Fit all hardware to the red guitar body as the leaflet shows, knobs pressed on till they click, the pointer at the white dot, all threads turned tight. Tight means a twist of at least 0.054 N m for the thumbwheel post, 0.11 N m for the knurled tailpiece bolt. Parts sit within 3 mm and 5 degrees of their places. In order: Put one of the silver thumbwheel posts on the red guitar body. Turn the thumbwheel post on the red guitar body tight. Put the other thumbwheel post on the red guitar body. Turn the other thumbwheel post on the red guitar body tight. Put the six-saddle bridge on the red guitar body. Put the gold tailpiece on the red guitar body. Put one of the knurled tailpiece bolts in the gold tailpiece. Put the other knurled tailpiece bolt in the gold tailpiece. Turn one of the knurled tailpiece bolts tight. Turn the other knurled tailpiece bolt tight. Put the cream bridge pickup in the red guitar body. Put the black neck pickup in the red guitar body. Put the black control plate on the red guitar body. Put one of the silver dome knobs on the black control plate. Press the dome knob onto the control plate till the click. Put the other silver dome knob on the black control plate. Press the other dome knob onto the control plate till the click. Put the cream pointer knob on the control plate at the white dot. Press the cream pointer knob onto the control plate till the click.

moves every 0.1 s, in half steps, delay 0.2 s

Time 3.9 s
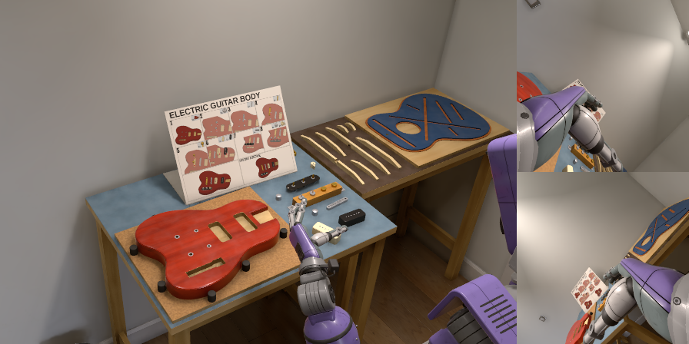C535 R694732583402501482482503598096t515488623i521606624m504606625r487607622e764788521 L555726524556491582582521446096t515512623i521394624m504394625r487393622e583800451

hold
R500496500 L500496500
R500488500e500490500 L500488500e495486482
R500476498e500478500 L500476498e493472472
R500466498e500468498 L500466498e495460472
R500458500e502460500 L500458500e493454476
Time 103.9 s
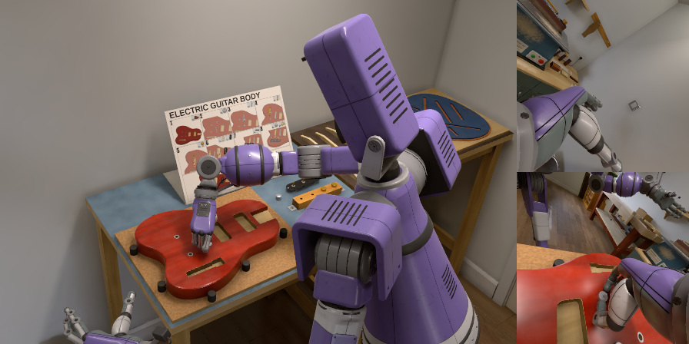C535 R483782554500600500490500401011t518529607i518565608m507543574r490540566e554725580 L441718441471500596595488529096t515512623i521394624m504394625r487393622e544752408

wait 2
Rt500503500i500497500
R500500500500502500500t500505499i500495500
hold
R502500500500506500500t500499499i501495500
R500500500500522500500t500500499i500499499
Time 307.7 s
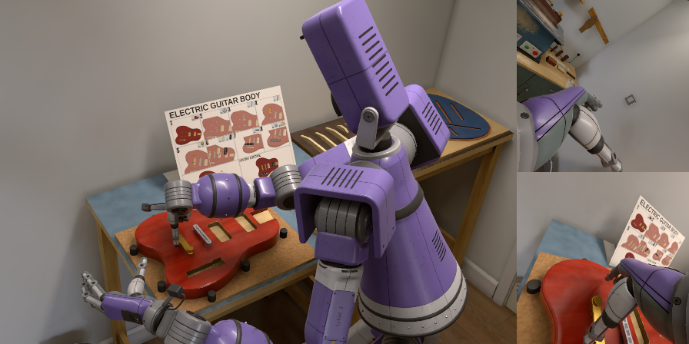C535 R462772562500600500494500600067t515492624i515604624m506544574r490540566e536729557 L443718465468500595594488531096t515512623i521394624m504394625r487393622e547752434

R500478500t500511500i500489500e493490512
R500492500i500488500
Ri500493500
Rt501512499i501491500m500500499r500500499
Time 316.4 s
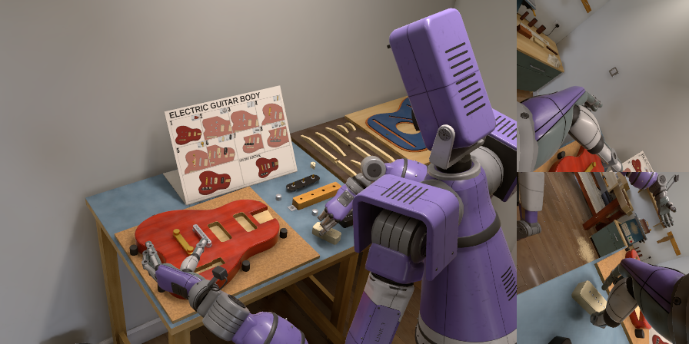C535 R571788584468592523441500419031t515515624i515578625m506544574r490540566e669748576 L472718485495500600599488505096t515512623i521394624m504394625r487393622e564752427

hold
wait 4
Rt500506500i500495500
hold
Ri500495500
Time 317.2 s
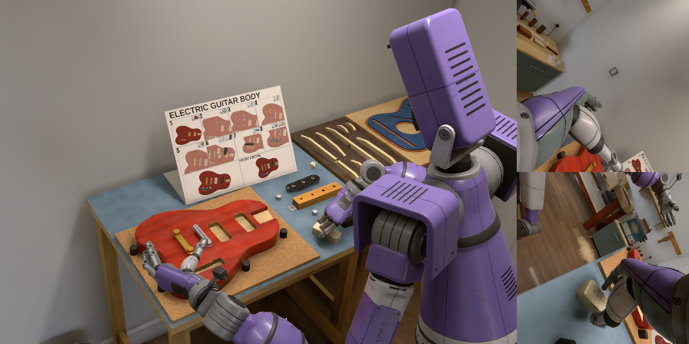C535 R571788584468592523441500419027t515517624i515576625m506544574r490540566e669748576 L472718485495500600599488505096t515512623i521394624m504394625r487393622e564752427

Rt500504500i500495500
Rt500504500i500495500
Rt500504500i500495500
Rt500501500i500495500
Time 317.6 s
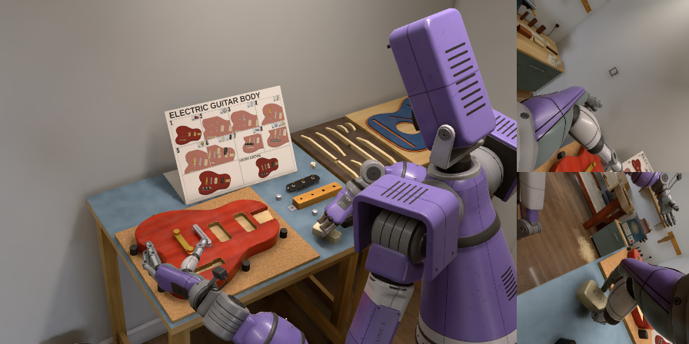C535 R571788584468592523441500419020t515522624i515571625m506544574r490540566e669748576 L472718485495500600599488505096t515512623i521394624m504394625r487393622e564752427

Rt500503499i500496499
Rt501509498i501491498m500500497r500500497
Rt501515496i502487496
Rm500500497r500500497
Rt501515497i502486497m500500497r500500497
Ri501486497m500500497r500500497
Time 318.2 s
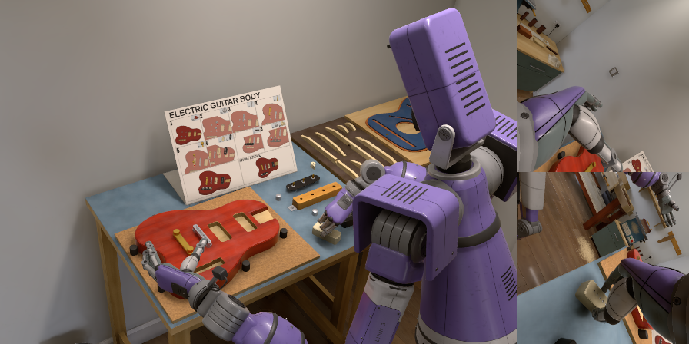C535 R571788584468592523441500419017t515524624i516568625m506544571r490540563e669748576 L472718485495500600599488505096t515512623i521394624m504394625r487393622e564752427

Rm500500497
Rm500500497r500500497
R500488502
R502464502i502486496m500500497r500501497
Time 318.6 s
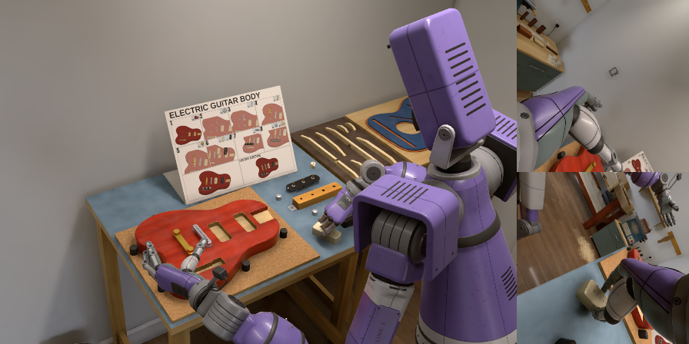C535 R571788584468592523441500419017t515524624i515568625m506544568r490540561e669748576 L472718485495500600599488505096t515512623i521394624m504394625r487393622e564752427

R486444497500502500500
R456434492500506500500m500500497r500501498e451504512
R431440485500510500500
R415450482500512500500
